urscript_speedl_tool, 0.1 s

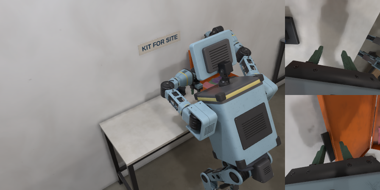R 462 840 1940, -37 73 58, 39 69 -61, 44. L 295 1082 1496, -1 100 1, 51 1 -86, 59. Base. Camera 1213, -7 56 82, 99 13 0

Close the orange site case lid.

speedl(in_tool([-0.001, 0.046, -0.072, -0.31, -0.02, 0.02]), a=5) # right
rq_move(161) # right
speedl(in_tool([0.000, 0.000, 0.000, 0.00, 0.00, 0.00]), a=5) # left
rq_move(119) # left
set_base([0.000, 0.000, 0.00])
